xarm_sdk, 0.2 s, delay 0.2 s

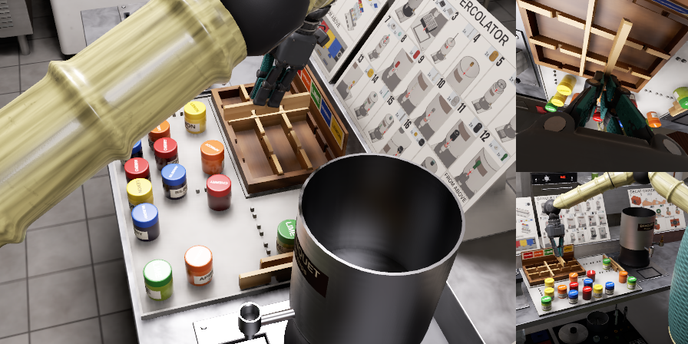R 826 66 134, -32 12 -94, -34 -94 0, 7. Camera 232 -666 842, 45 57 -69, 80 -60 2
arm.set_servo_cartesian([826.1, 65.8, 134.0, 180.0, 20.1, -20.1])
arm.set_gripper_position(55)

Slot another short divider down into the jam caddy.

arm.set_servo_cartesian([868.3, 137.7, 126.3, 180.3, 19.7, -20.5])
arm.set_gripper_position(2)
